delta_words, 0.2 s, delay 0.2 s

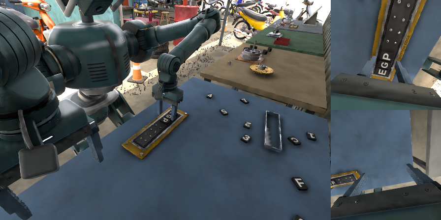R -156 257 156, 1 100 0, -61 1 -80, 110. L 16 417 542, 0 100 0, -83 0 56, 54. Base. Camera 468, 2 59 81, 100 -3 0

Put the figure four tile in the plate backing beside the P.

R right 0 L right 72 up 30 away 67 ccw 28 B500500500
